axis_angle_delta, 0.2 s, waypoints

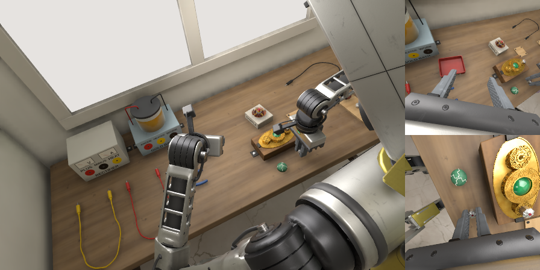R 311 -102 40, 0 0 -100, 99 -16 0, 15. L 425 152 173, 52 -46 -72, -66 -75 1, 66. Base. Camera 4 308 737, 61 -20 -77, -49 -86 -16

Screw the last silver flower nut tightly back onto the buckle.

right position: 0.1 0.1 2.9; rotation: 0.00 0.00 1.00 25.5; gripper: 0.0
base: 0.0 0.0 0.0
